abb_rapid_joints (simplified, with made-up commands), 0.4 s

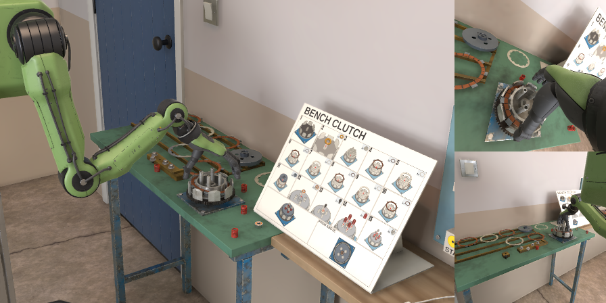R joints 4 8 118 -87 16, 483 -209 74, 0 2 -100, 97 -23 -1, 96, tips 15 -22 118, 21 115 119, 4 116 120, -13 116 116. Torso joints 714. Base. Camera -146 -1705 844, 38 84 -40, 91 -41 1
MoveAbsJ [4.1,8.3,118.4,-86.7,15.7], v10, fine, tool0;
g_MoveTo 96.0;
Set_thumb [15.3,-21.9,118.0];
Set_index [21.0,114.6,118.8];
Set_middle [3.7,116.0,119.7];
Set_ring [-12.9,116.3,116.2];
Set_torso [713.6];
Set_base [0.0,0.0,0.0];

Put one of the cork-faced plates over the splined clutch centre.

MoveAbsJ [4.0,8.5,121.1,-87.2,14.9], v40, fine, tool0;
Set_thumb [15.2,-21.4,117.9];
Set_index [21.4,114.9,118.6];
Set_middle [3.7,115.1,120.7];
Set_ring [-12.7,115.5,116.5];
